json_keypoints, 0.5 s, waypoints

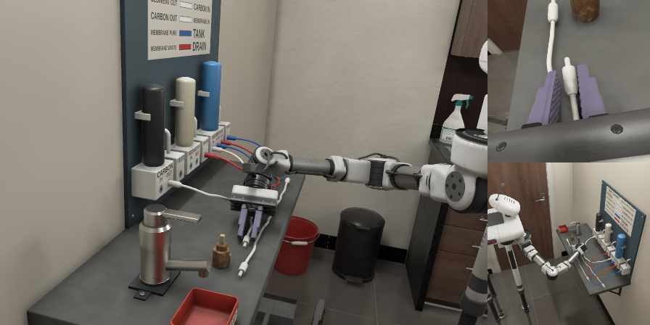R 699 16 19, -3 85 -53, 100 5 1, 20. Camera 569 839 466, 17 -93 -31, -98 -20 7
{"arm": {"points": [702.6, -86.2, 82.8, 678.6, 14.7, 19.0, 718.9, 16.5, 19.6]}}

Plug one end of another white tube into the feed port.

{"arm": {"points": [703.5, -85.1, 77.9, 688.9, 15.4, 13.1, 709.1, 16.4, 13.2]}}
